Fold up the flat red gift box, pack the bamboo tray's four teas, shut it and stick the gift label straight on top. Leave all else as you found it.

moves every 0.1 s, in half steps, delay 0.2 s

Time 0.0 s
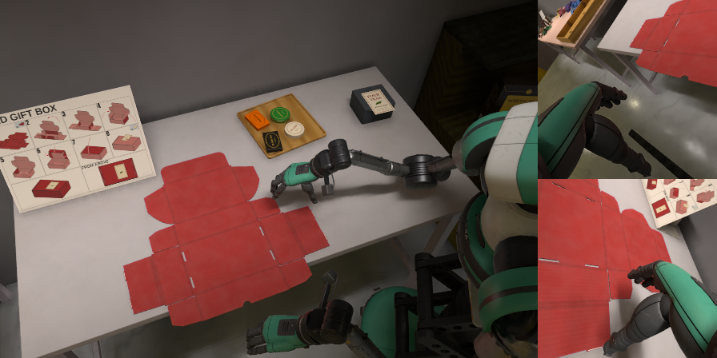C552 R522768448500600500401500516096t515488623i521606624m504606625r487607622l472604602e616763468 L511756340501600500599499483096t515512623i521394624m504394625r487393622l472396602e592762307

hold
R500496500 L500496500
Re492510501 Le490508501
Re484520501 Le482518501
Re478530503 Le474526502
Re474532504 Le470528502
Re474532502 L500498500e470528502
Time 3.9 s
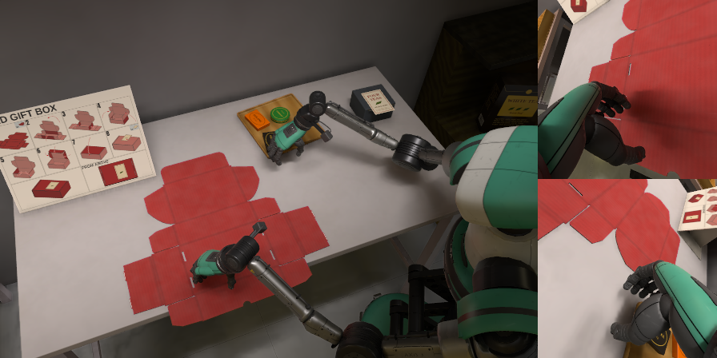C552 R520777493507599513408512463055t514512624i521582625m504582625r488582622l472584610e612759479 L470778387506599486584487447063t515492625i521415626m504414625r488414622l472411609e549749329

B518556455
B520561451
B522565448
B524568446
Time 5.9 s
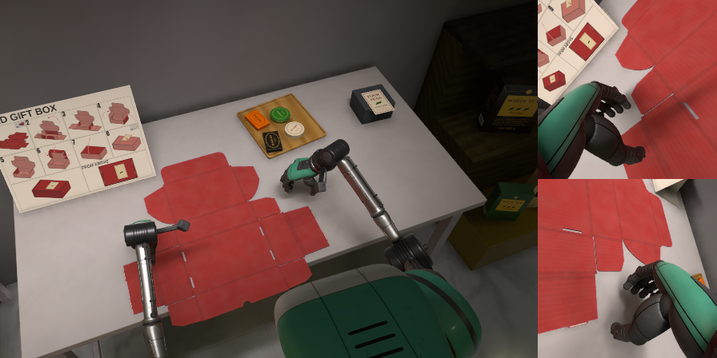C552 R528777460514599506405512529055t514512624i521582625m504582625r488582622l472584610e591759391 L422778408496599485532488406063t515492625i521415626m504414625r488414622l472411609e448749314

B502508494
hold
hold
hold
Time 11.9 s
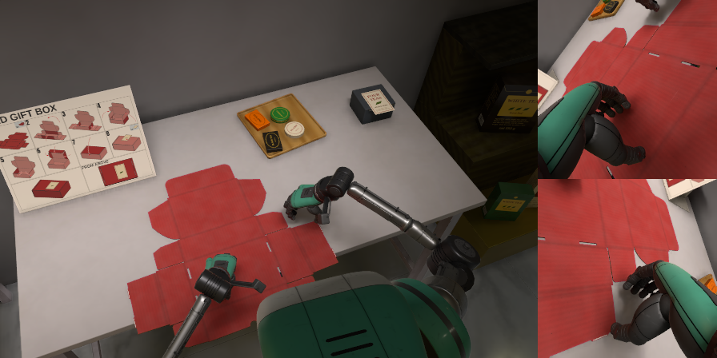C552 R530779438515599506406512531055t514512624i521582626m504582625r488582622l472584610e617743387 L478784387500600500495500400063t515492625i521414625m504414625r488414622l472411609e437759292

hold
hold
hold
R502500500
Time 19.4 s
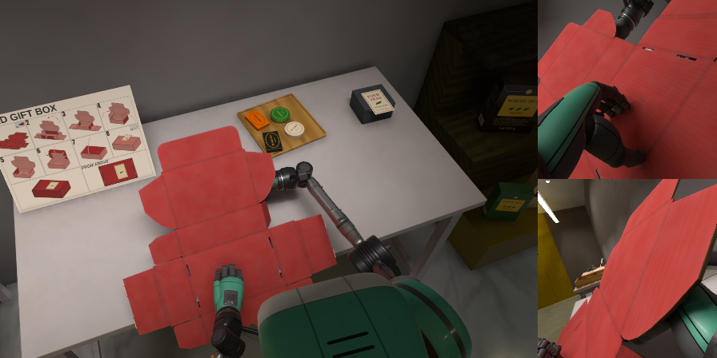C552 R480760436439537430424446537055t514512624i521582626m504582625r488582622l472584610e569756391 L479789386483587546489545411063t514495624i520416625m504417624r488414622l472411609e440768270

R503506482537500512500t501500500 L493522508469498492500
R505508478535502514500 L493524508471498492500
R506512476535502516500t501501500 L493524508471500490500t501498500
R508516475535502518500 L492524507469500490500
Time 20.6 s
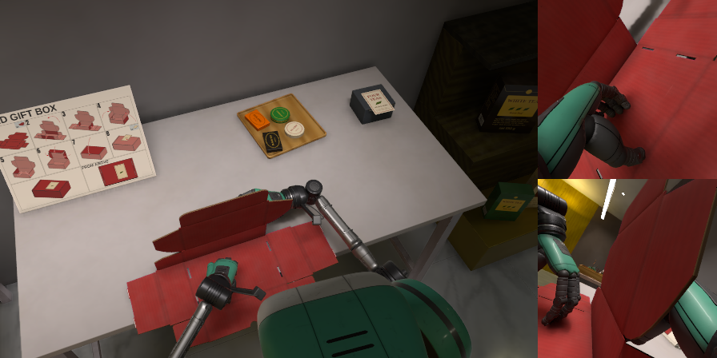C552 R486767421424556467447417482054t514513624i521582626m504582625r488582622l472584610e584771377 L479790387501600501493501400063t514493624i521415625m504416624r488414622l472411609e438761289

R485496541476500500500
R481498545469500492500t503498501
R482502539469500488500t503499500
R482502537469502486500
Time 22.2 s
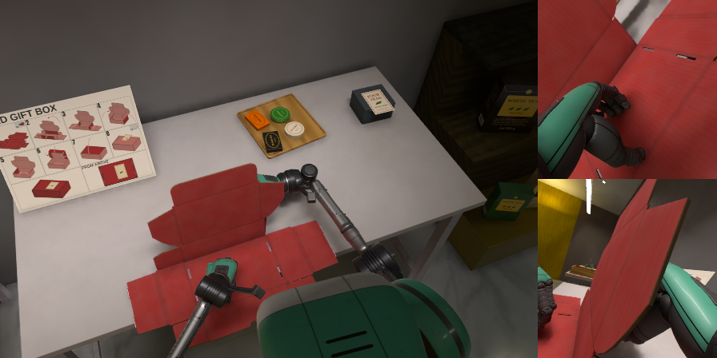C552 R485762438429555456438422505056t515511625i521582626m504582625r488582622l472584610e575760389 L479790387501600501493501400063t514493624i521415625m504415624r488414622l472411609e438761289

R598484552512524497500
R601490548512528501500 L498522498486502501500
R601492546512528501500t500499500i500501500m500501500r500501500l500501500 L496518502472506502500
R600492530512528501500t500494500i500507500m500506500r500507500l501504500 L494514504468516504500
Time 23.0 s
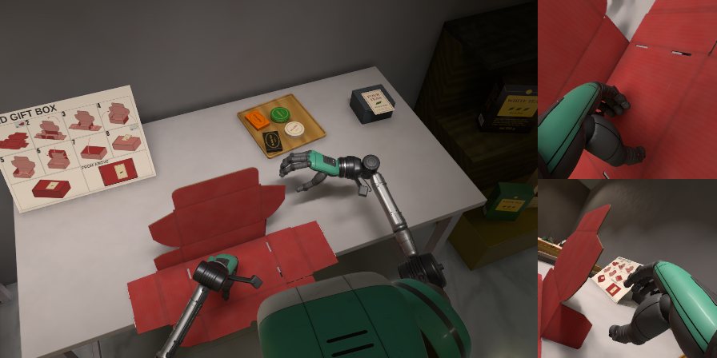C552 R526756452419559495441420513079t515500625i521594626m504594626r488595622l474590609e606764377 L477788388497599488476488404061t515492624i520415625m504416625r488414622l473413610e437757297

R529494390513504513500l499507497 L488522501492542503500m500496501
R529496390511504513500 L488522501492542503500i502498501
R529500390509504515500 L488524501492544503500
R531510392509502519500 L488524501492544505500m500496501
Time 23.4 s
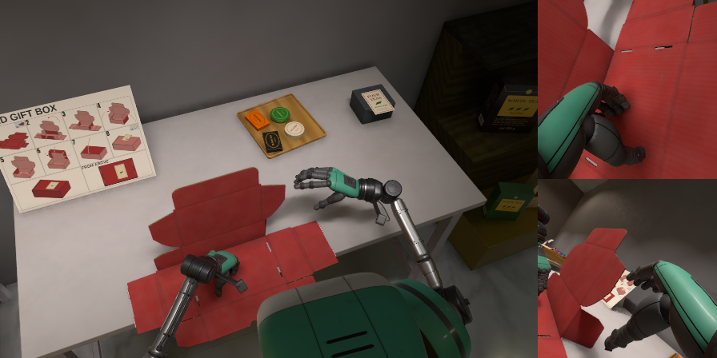C552 R533754433415553504447415508093t515493625i521601626m504601626r487601622l472600605e615772355 L475788389494599489452488413062t515492624i520414625m504415625r488414622l473414610e436754298

R531526396508500524500e484526371 L490524501492542505500i502500501
R534542402504498526500e472516376 L490524501492542505500m500496500
R534556406502496528500e479502387 L488524501492544505500i503502500
R534562408502494532500e483492399 L488526499494544504500
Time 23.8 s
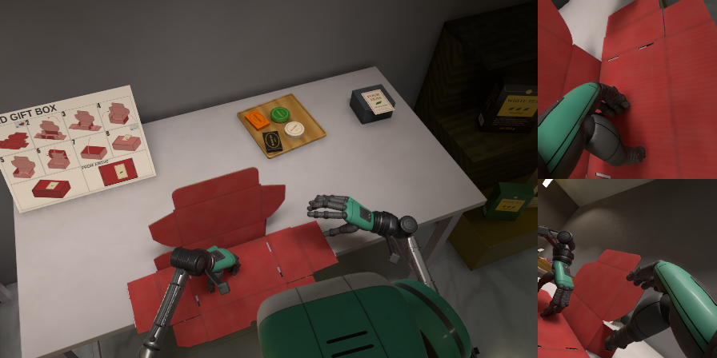C552 R539756412409541510459409504093t515493624i521601626m504601626r487601622l472601604e613777328 L473788391491599492429488430064t515492624i520412626m504415626r488414622l473413610e437752302

R532566408502494532500e476490411 L488526499496544504500i503504500
R527574420502494532500e464498434 L488530497500536496500i503506501
R516590439502496530500e458506463 L486538493505524484500
R506596462500496526500e462516494 L487540491505514482500i503508501m500499501
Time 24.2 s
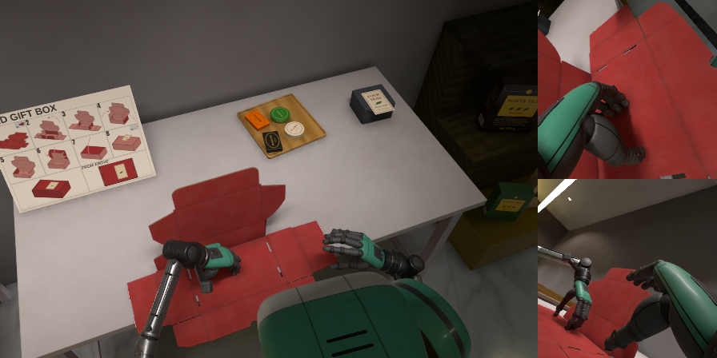C552 R546768393403521509479402501093t515493624i521601626m504601626r487601622l472601604e608775309 L471788393491599496412490453066t515492624i520410625m504413625r488414622l473413610e438750305

R495592480499496520500e467520516 Li503509501
R492568495499498512500 Li500503500m500502500
R492534501500498506500
Lt502501501i499500500m500502500
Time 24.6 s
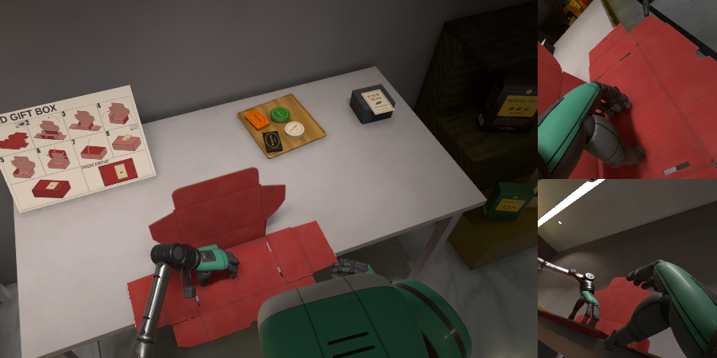C552 R548785385400504507496400500093t515493624i521601626m504601626r487601622l472601604e601778310 L470789392500600501408501460062t514491624i523416626m504412625r488414622l473413610e438752304

hold
Li498499500m501503500
Lt502502500
hold
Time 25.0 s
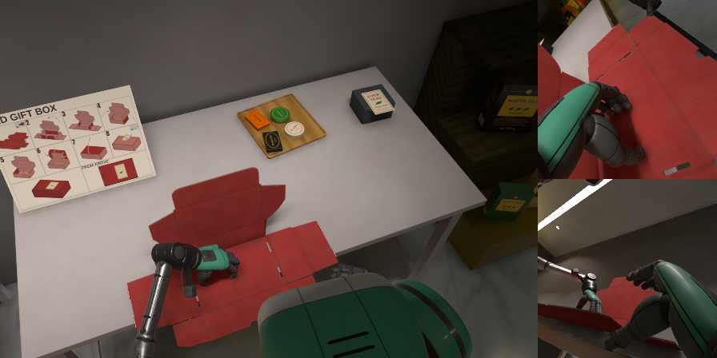C552 R547787385400502507497400499093t515493624i521601626m504601626r487601622l472601604e600779311 L470789392500600501408500461062t514491624i522416625m504413625r488414622l473413610e438752304

R496498502 Lt503502500
Li498498501m500502501
Lm500503501
Lt504502501
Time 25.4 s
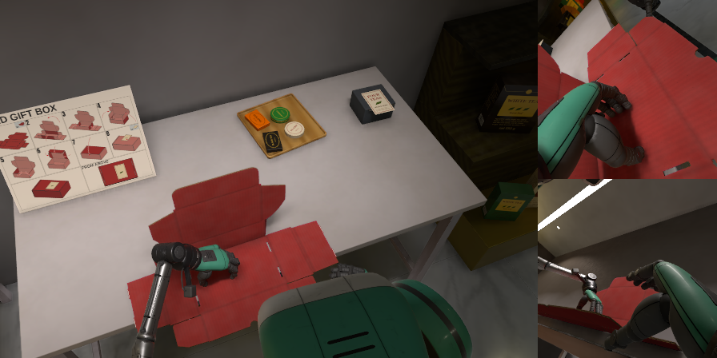C552 R547787385400503506497400499093t515493624i521601626m504601626r487601622l472601604e600779310 L470789392500600501408501461062t514492624i522416625m504413625r488414622l473413610e438752304

Li498497500
R490502501 Lt504503501
R463504488 Lt505503501i498497499
R430506476e493496480 Li498497499
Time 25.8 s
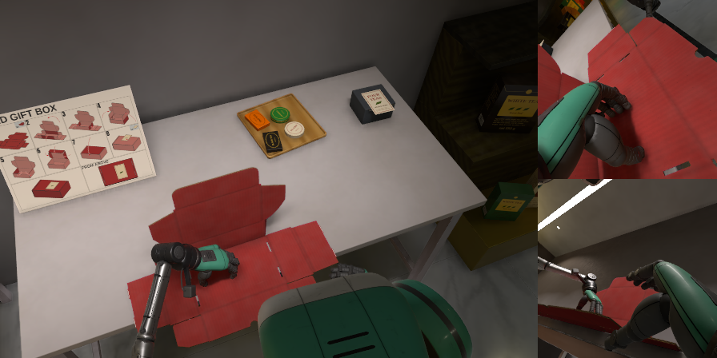C552 R547787385400503506497400499093t515493624i521601626m504601626r487601622l472601604e600779310 L470789392500600501408501461062t514492624i521415626m504414626r488414622l473413610e438752304

R405506464e499492480 Lm500502500
R395508459498500498500e503492484 Li501499500
R395504459e495496484 Li502501500
R405498464e501496492
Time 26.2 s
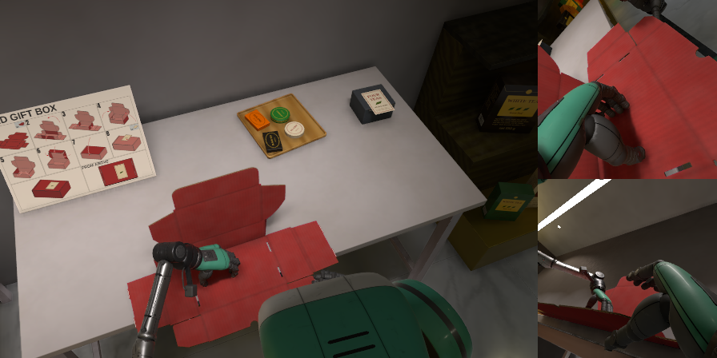C552 R530788378400503506497400500093t515493624i521601626m504601626r487601622l472601604e599778307 L471789392499600501408500461064t514492625i519413625m505415625r488414622l473413610e438751304

R436472478500500496500e511492489 Lt505502500i502502501
R467448492499500492500e534484494
R484434503499500486500e552480499
R485432509499498480500 Li501503500m499501501
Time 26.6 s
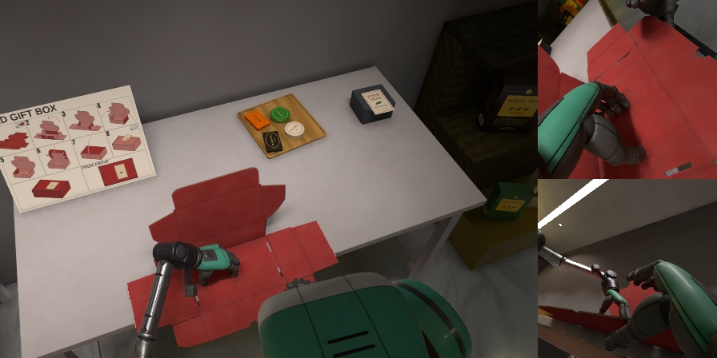C552 R517783373400505507495400500093t515493624i521601626m504601626r487601622l472601604e601776305 L470789392500600501408500461063t515492625i521413625m505415625r488414622l473413610e438752304

R477434518500496474500
R470440526500492468500t499504501 Li501503500
R466450532500488462500 Lm499500501
R466462534500486462500t499507502 Lt505502500i500503500
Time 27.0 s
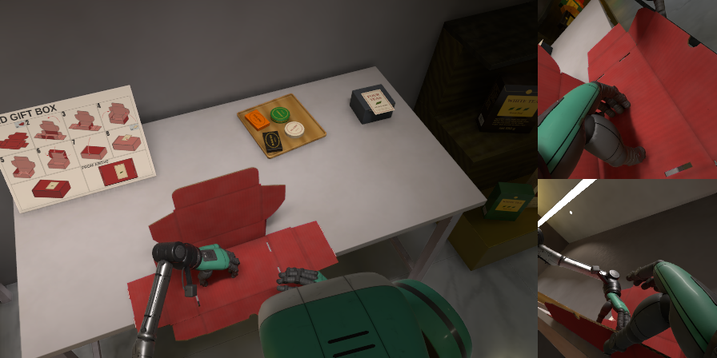C552 R513771376403523503477403500096t515488623i521601626m504601626r487601622l472601604e612773310 L471789393500600501408500461063t515493624i521413625m504415625r488414622l473413610e438752304

R466474534502486462500t499508502
R464482532502488462500t499509502 Li500504500m498500501
R464488528504488462500t499509502 Lt505501500m498499501
R466494526503492460500t499508502
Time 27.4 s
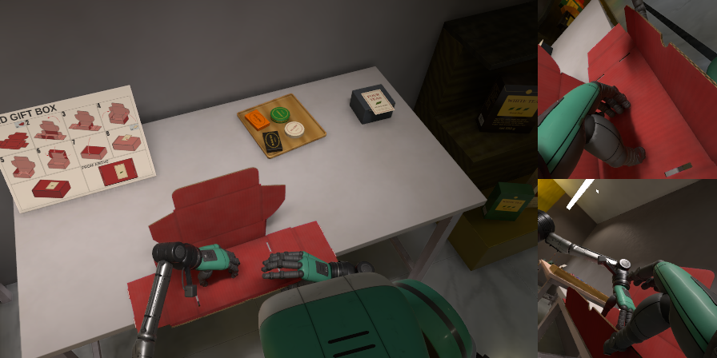C552 R507766382413549494451413496096t516490624i521601626m504601626r487601622l472601604e622771333 L471789392500600501408501461063t515493624i521414625m504415625r488414622l473412610e438752304

R471502522501500460500t498508502e528438618 L492534495
R475506518501508460500e525424609 Li501504501m499498501
R479508513502512464500t497508502 Lt505500501
R485504509
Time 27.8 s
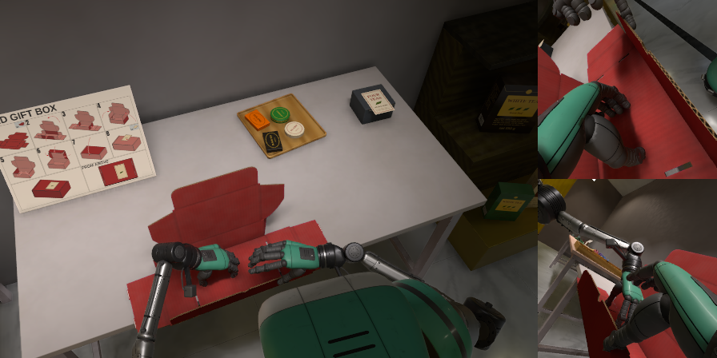C552 R502766386430571494429430495094t517492624i521601626m504601626r487601622l472601604e628759358 L470790393500600501408501461063t515493624i521414625m503415625r488414622l473412610e438752304

Rt496507501
R496502502500500500500 Lm500498501
R496502502t495507501
hold
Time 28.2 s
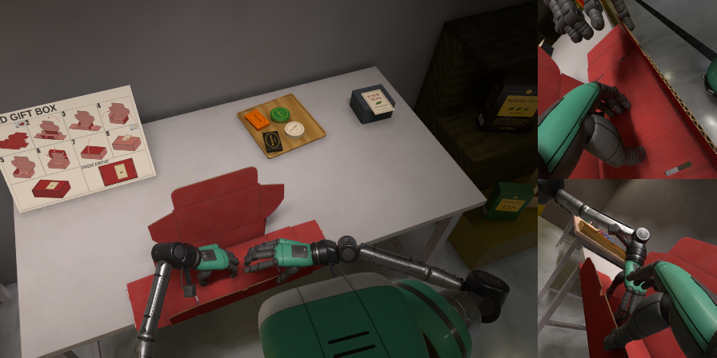C552 R501767387437578497422437497093t517493625i521601626m504601626r487601622l472601604e630752366 L470789393500600501408501461063t515493624i521414626m503415625r488414622l473412610e438752304

hold
Rt495506501 L496502502500500500500i500505500m500497501
hold
Rt495506501 Lt502500501
Rt497504500 Lt497499500i500499500
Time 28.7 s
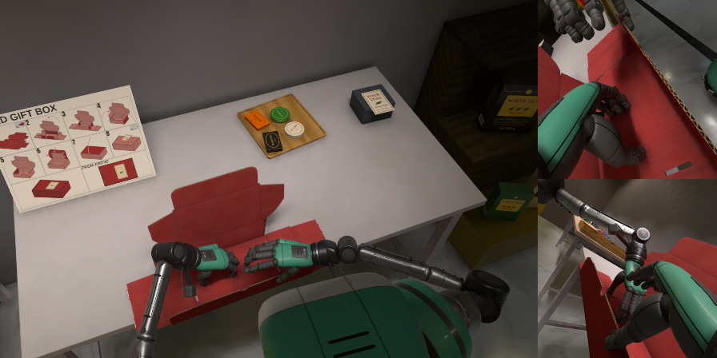C552 R501767387437578497422437497092t514495625i521601626m504601626r487601622l472601604e629752366 L470789393500600501408501461063t518493625i521417626m503414626r488414622l473412610e438752304

R502500498500500500500t498504500 Lt496499500
R498504500499502492500t499503500 L504516494i500498499
R490506503501506478500t500502500 L503536490494500500500i501497499m501498500
R486506505502508472500t501501500 L503546486492502503500
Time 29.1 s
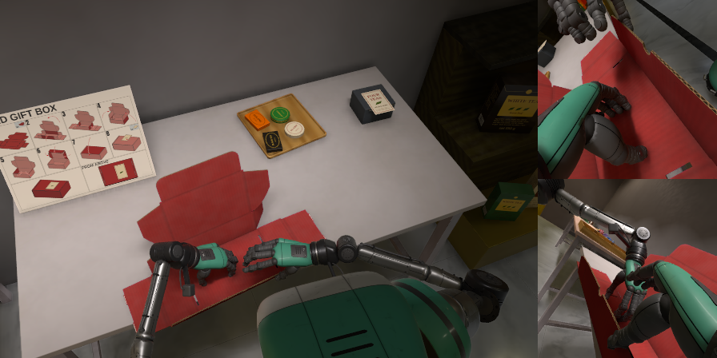C552 R501767387437578497422437497090t512496625i521601626m504601626r487601622l472601604e629751367 L470789393501600502408502460061t516492625i521417626m503414626r488414622l473412610e438752304

R490502507 Li500498500
R494502506500504494500t500501501 Lt503499500
Rt500501501 L497542492i500499501
Lt504498500m502499501
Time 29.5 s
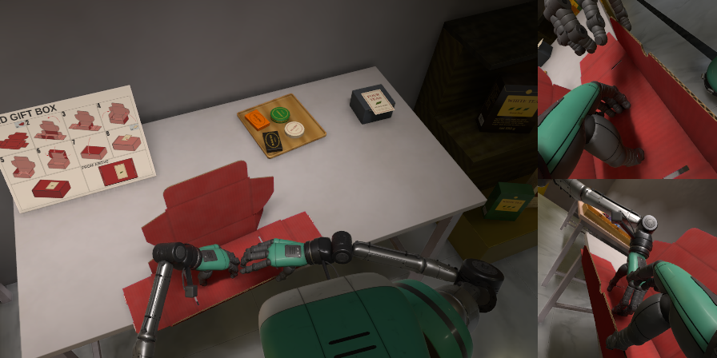C552 R500768387448586501414448500092t515495624i521601626m504601626r487601622l472601604e627750372 L471790392499600501408500461064t512494624i521415625m503413625r488414622l473412609e438752304

Rt499502500 Lt505498500
Rt499502500 Lt505497501m501499502
R495502508500498498500 L497542492494500500500t506497501i501498501
R489502517500494494500t499501500
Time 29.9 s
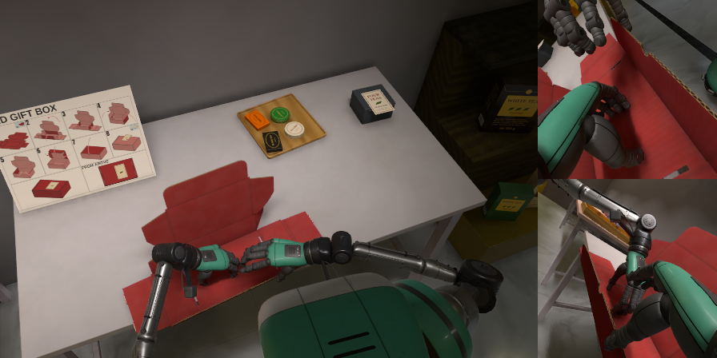C552 R500768387448586501414448501093t515493625i521601626m504601626r487601622l472601604e627750372 L470790392500600501408501461065t512494623i521415625m504413625r488414622l472411609e438752304

R484504525499490492500 Lt507496501m501500501
R482504529501488490500
R486504527501490492500t496502501 Lt508496501m500501501
R491504519
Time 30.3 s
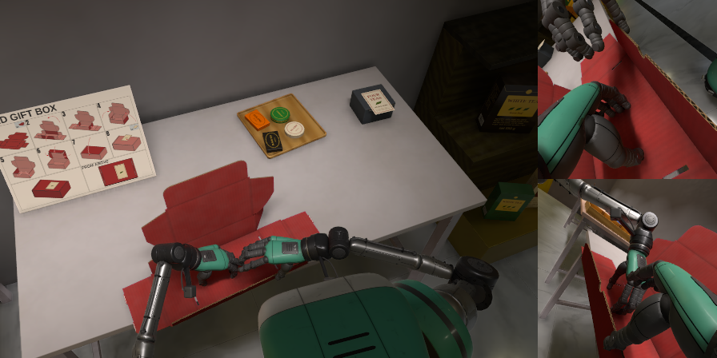C552 R498768390452588499412452497093t517493624i521601626m504601626r487601622l472601604e622751376 L470789392501600501408501461064t512493624i521415626m505413625r488414622l472411609e438752304

Rt494501500 Lt509496501i501497500
hold
Rt493500500 Lt510496501m500502501
R496506506498504496500 Lt510495501
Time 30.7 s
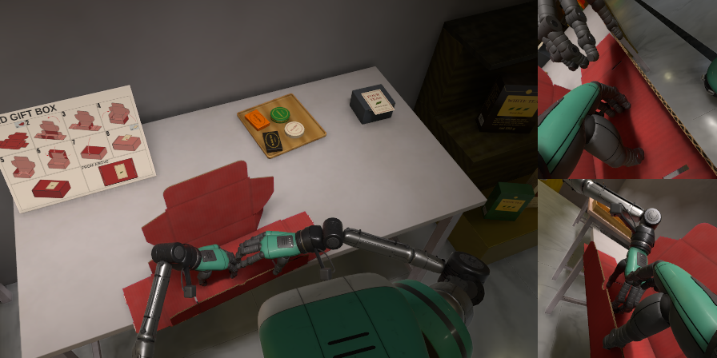C552 R497768392454589498411454494092t518494625i521601626m504601626r487601622l472601604e621751378 L470789392500600501408501461064t513493624i521415625m505413625r488414622l472411609e438752304

R497512510497516488500t493500500
R497516514495526480500t493500499 Lt511495501
R497518516495532478500 Lm499503501
R497518518493532478500 Lt512495501
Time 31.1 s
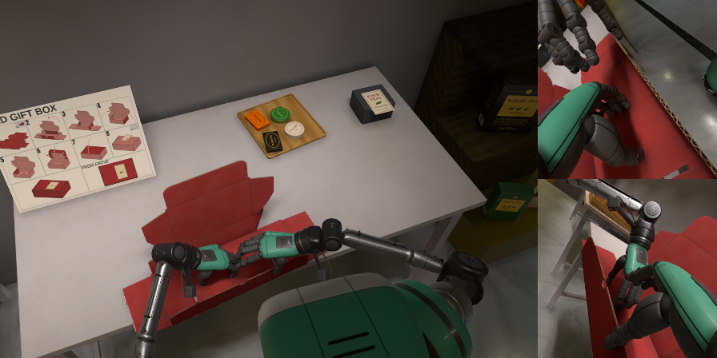C552 R497770393461592500408461505091t515495625i521601626m504601626r487601622l472601604e619752378 L470789392500600501408501461064t513493624i521415625m505413625r488414622l472411609e438752304

R497518518495532478500t494498499
R497516518495532478500t495498499 Li501496500
R497518516495532478500 Lt513494500m499503501
R497518518495532478500 Lm499504501
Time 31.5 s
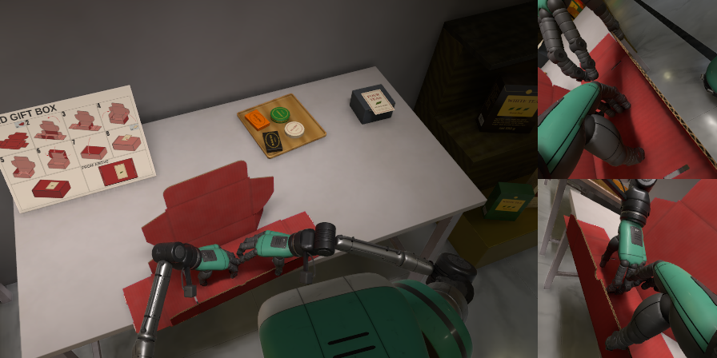C552 R498773396476597503407476528093t513493624i521601626m504601626r487601622l472601604e613757379 L470789392500600501408500461064t513493625i521415625m504413625r488414622l472411609e438752304

R497520518495532478500t497500500
R497520518493532478500 Lt512494500
R497524518493532478500t498503501
R499530514495526480500t499505501 Lt508496500
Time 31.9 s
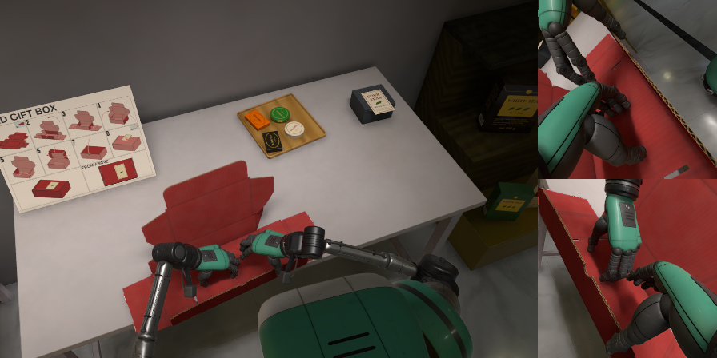C552 R499776398491600502414491551096t512488623i521601626m504601626r487601622l472601604e603761381 L471789392500600501408500461062t518491625i521414625m504414625r488414622l472411609e438752304

R498542506497514488500t500506502
R502550498t501507502 Lt504497500m500504501
R505552488 Lt503498500
R507550486t502506502 Lt502498500
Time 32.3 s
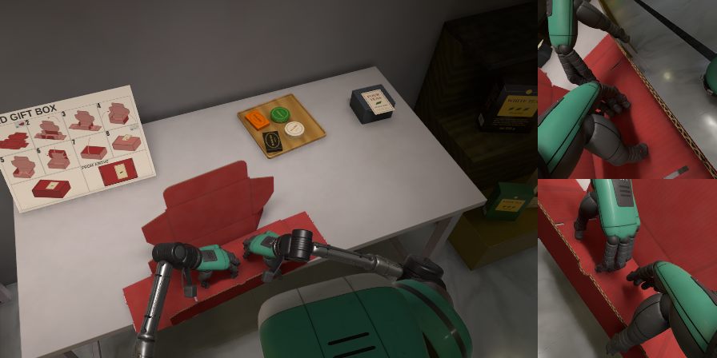C552 R499782399500600500421500562096t512491624i521601626m504601626r487601622l472601604e599763381 L471789392500600501408500461061t520490624i521414625m503414625r488414622l472411609e438752304

R505558488t502505501 Lt501499501
R502550496 Lt500499501i500498500
R502538498t501500500i500502499 Lm501504501
Rt501502501i499500500m501498501r500496500l500497502 Lt499500501
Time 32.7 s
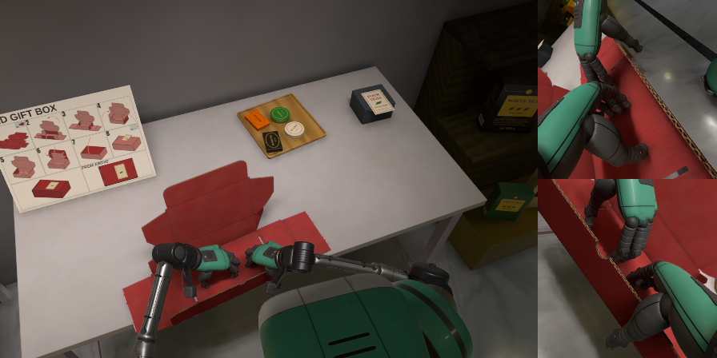C552 R501788397499600502421498562090t514496625i521601626m503602625r487601622l472601604e603764378 L471789392500600501408500461062t519491624i521413625m503414625r488414622l472411609e438752304

Rt500504501i500499500m501496501
Ri500499500 Lt498500500i500499500
Li500499500m503503501
L492536495t497503500i500497500m503500501r500497500
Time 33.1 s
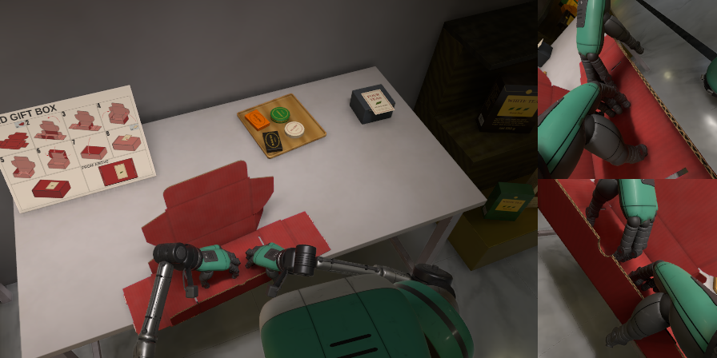C552 R501789397497600503421496562088t515499626i521601626m503602624r488598622l472598606e604764377 L471789392500600501408500460062t518491625i521413625m503415625r488414622l472411609e438752304

R498532502490500493500t500499500i500500501m501497502 L494506494t497504500m503499501
R498530502487498491500t500497499 L490474495496498500500t497498500i500503500m501505500r500504500l500501500
R500530500487498489500i500501500m501498502 L482446493498488500500m500504500r500505500l500503500
R502530498487498489500t500497499m501500502 L471432490500474500500i500505500r500505500l500502500
